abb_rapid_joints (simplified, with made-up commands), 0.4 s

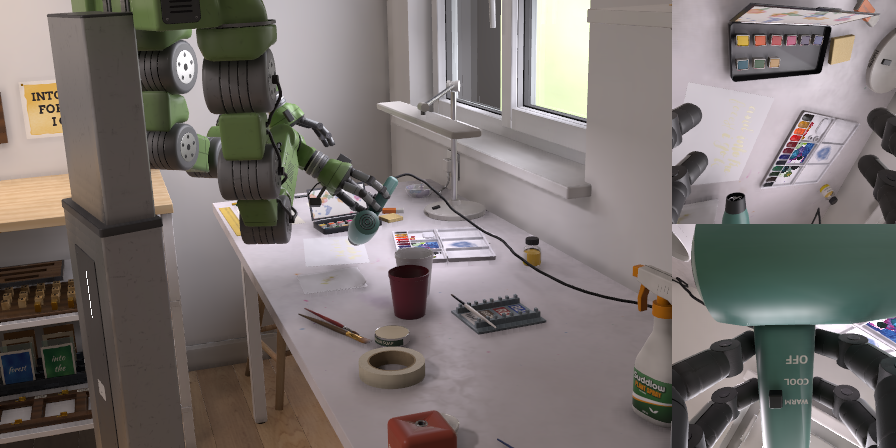R joints -54 8 24 83 68 137 72, 494 22 153, 63 -54 -56, 27 82 -50, 29, tips 18 -22 146, 18 23 146, -18 23 146, -18 -22 146. L joints 37 -3 62 70 149 151 -89, 517 381 208, 43 -27 -86, 89 -3 45, 109, tips 19 63 147, 18 -62 147, -18 -63 146, -18 63 147. Torso joints 652. Base. Camera -527 -1574 649, 48 84 -27, 86 -51 -5
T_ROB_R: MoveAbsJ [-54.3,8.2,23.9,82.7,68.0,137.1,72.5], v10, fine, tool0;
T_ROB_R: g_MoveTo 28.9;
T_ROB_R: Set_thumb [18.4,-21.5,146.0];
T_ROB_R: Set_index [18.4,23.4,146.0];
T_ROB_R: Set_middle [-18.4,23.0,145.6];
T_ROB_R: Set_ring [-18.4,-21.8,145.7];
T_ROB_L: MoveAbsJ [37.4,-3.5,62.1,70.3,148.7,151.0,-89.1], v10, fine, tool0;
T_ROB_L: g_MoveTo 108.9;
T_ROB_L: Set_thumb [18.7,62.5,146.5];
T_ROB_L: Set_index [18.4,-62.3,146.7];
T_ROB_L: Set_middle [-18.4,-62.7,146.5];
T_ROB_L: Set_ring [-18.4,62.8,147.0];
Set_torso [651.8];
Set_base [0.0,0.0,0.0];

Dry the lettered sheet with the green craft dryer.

T_ROB_R: MoveAbsJ [-54.0,4.5,25.4,86.2,67.1,137.9,70.5], v50, fine, tool0;
T_ROB_R: g_MoveTo 14.2;
T_ROB_R: Set_thumb [18.4,10.7,130.8];
T_ROB_R: Set_index [18.4,-24.4,117.5];
T_ROB_R: Set_middle [-18.4,-23.8,114.8];
T_ROB_R: Set_ring [-18.4,23.4,117.7];
T_ROB_L: g_MoveTo 109.0;
T_ROB_L: Set_thumb [18.6,62.7,146.5];
T_ROB_L: Set_index [18.4,-62.7,146.7];
T_ROB_L: Set_middle [-18.4,-62.6,146.2];
T_ROB_L: Set_ring [-18.4,63.1,146.9];
Set_base [-0.2,-0.2,0.0];
